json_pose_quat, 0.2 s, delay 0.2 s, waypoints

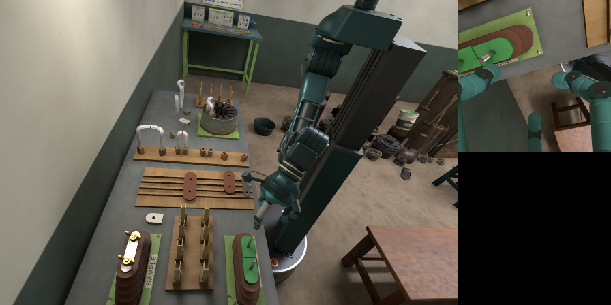R 106 472 169, 0 0 -100, -42 -91 0, 72, tips 0 -54 152, 28 16 153, -40 23 152. Base. Camera 176 898 699, 14 -76 -64, -94 -31 16
{"arm": {"position": [0.106, 0.472, 0.169], "rotation": [0.001, -0.977, 0.215, 0.000], "gripper": 0.072, "thumb": [0.000, -0.054, 0.152], "index": [0.028, 0.016, 0.153], "middle": [-0.040, 0.023, 0.152]}, "base": [0.000, 0.000, 0.000]}

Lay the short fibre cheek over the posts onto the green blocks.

{"arm": {"position": [0.180, 0.438, 0.154], "rotation": [0.001, -0.957, 0.290, 0.000], "gripper": 0.073, "index": [0.028, 0.016, 0.152], "middle": [-0.041, 0.024, 0.152]}, "base": [0.000, 0.000, -0.001]}
